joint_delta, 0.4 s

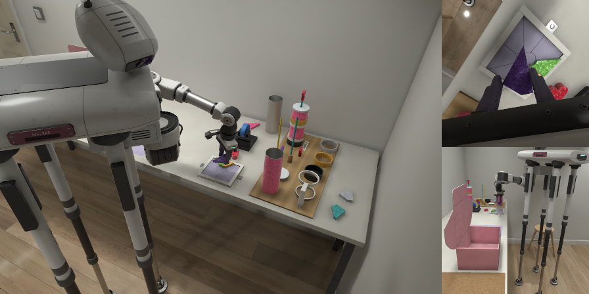R joints -95 101 98 136 87 83 130, 514 169 106, -10 6 -99, -16 98 8, 45. Torso joints 668. Base. Camera 195 -863 1003, 22 76 -61, 96 -28 0

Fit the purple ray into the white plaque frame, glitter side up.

R533472600444455554636494
